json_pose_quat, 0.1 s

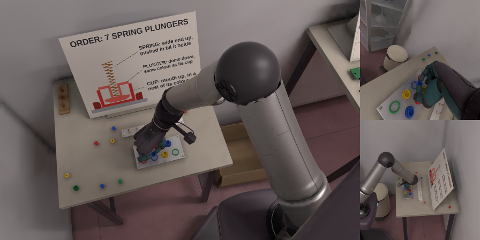R 332 346 32, 0 0 -100, -51 86 0, 6, tips 18 31 106, 18 59 108, 7 44 71, -10 40 63, -22 39 57. Base. Camera -7 271 898, 47 -3 -88, -10 -100 -2
{"arm": {"position": [0.332, 0.346, 0.032], "rotation": [0.000, -0.267, 0.964, 0.001], "gripper": 0.006, "thumb": [0.018, 0.031, 0.106], "index": [0.018, 0.059, 0.108], "middle": [0.007, 0.044, 0.071], "ring": [-0.010, 0.040, 0.063], "little": [-0.022, 0.039, 0.057]}, "base": [0.000, 0.000, 0.000]}

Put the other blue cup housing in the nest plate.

{"arm": {"position": [0.331, 0.346, 0.027], "gripper": 0.005, "index": [0.019, 0.057, 0.107], "ring": [-0.010, 0.041, 0.063], "little": [-0.021, 0.039, 0.057]}}
